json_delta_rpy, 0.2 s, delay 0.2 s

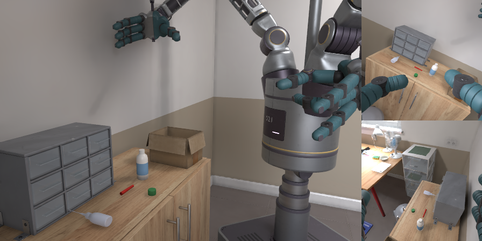R 739 -97 537, 38 86 -34, 92 -40 3, 202, tips 0 -119 232, 37 120 233, 0 116 235, -37 120 233. L 472 442 354, 86 -47 -19, -40 -86 31, 70, tips 0 61 232, 37 -164 207, 0 -37 214, -37 -164 207. Camera 1031 1057 442, -35 -91 -21, -94 35 0

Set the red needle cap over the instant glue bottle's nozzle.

{"right": {"index": {"index_x": 0.0, "index_y": 3.2, "index_z": -3.8}, "ring": {"ring_x": 0.0, "ring_y": 3.2, "ring_z": -3.8}}, "left": {"grip": 0.26, "thumb": {"thumb_x": 0.0, "thumb_y": -5.9, "thumb_z": -11.8}}}
